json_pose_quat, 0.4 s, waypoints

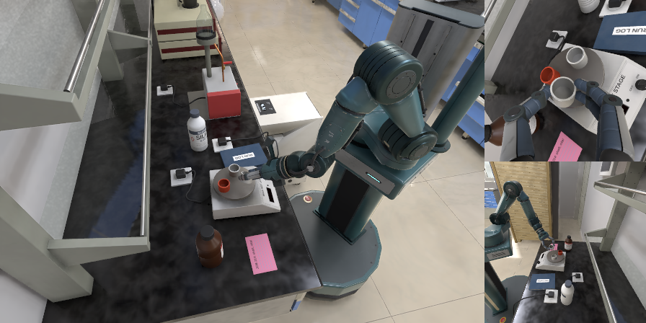R 412 -125 143, 32 -69 -65, -91 -3 -42, 28, tips 0 -24 123, 10 18 123, -10 19 123. Camera 760 265 765, -43 -52 -73, -77 63 1
{"arm": {"position": [0.412, -0.125, 0.143], "rotation": [0.115, 0.594, -0.685, 0.405], "gripper": 0.028, "thumb": [0.000, -0.024, 0.123], "index": [0.010, 0.018, 0.123], "middle": [-0.010, 0.019, 0.123]}}

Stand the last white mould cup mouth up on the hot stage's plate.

{"arm": {"position": [0.408, -0.136, 0.137], "rotation": [0.249, 0.705, -0.532, 0.399], "gripper": 0.026, "thumb": [0.000, -0.022, 0.122], "middle": [-0.010, 0.017, 0.123]}}
